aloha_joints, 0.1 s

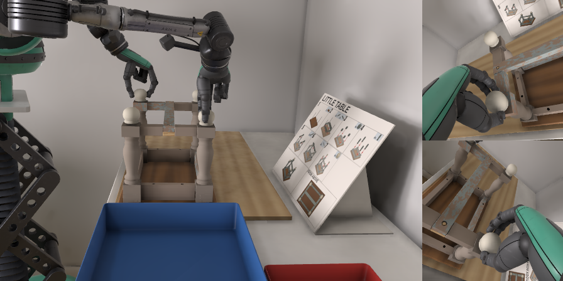R joints 110 85 -112 86 127 -72 -73, 436 -433 252, 0 0 -100, 40 92 0, 33, tips 16 23 125, 24 70 125, 7 72 125, -10 41 57, -21 41 52. L joints 102 11 -100 115 58 -86 104, 376 -98 250, 1 0 -100, -100 7 -1, 32, tips 16 -22 124, 24 -70 125, 6 -69 125, -10 -41 58, -21 -40 52. Torso joints 324. Base. Camera 25 -1293 459, 43 86 -27, 90 -44 4
[1.780, 0.187, -1.751, 2.003, 1.004, -1.498, 1.812, 0.34, 0.016, -0.022, 0.124, 0.024, -0.070, 0.125, 0.006, -0.069, 0.125, -0.010, -0.041, 0.058, -0.021, -0.040, 0.052, 1.925, 1.479, -1.955, 1.504, 2.217, -1.249, -1.270, 0.34, 0.016, 0.023, 0.125, 0.024, 0.070, 0.125, 0.007, 0.072, 0.125, -0.010, 0.041, 0.057, -0.021, 0.041, 0.052, 0.324, 0.000, 0.000, 0.000]

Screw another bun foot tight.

[1.780, 0.194, -1.751, 2.005, 1.005, -1.498, 1.812, 0.18, 0.013, -0.036, 0.121, 0.023, -0.062, 0.123, 0.006, -0.064, 0.122, -0.010, -0.041, 0.057, -0.021, -0.041, 0.052, 1.926, 1.475, -1.954, 1.501, 2.217, -1.252, -1.273, 0.19, 0.015, 0.035, 0.122, 0.023, 0.066, 0.124, 0.007, 0.067, 0.124, -0.011, 0.042, 0.057, -0.021, 0.041, 0.051, 0.324, 0.000, 0.000, 0.000]
